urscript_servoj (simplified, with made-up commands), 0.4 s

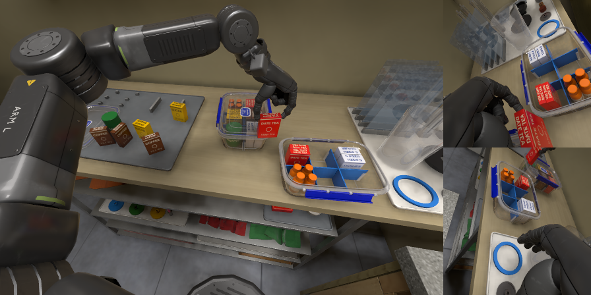R joints 98 71 -75 64 120 -98 -74, 460 -480 1020, 0 1 -100, 26 97 0, 96, tips 15 -12 123, 21 106 124, 4 106 125, -13 107 122, -28 104 102. L joints 111 32 -94 91 107 -58 -4, 519 34 1040, 0 0 -100, -46 89 1, 38, tips 15 -4 124, 21 -71 125, 6 -43 74, -10 -40 66, -22 -39 60. Torso joints 247. Base. Head 19 43. Camera 111 26 1335, 63 24 -74, 33 -94 -3
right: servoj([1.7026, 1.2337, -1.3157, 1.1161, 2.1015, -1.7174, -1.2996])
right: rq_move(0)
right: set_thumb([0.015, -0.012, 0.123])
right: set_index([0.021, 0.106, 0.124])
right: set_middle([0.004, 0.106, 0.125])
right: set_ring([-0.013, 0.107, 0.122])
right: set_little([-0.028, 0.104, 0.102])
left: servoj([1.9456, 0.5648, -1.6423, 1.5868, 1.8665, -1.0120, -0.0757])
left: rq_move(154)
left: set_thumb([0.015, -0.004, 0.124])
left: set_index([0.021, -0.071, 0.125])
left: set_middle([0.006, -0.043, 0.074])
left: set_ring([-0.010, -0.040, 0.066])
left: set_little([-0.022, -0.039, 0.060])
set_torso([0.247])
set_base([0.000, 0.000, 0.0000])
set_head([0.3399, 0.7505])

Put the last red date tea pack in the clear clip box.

right: servoj([1.7035, 1.2347, -1.3151, 1.1204, 2.1016, -1.7167, -1.2960])
left: servoj([1.9105, 0.3243, -1.6318, 1.4848, 1.8464, -0.9646, -0.0496])
left: rq_move(195)
left: set_thumb([0.015, -0.008, 0.124])
left: set_index([0.021, -0.066, 0.125])
left: set_middle([0.006, -0.044, 0.074])
left: set_little([-0.021, -0.039, 0.060])
set_base([0.000, 0.000, -0.0001])
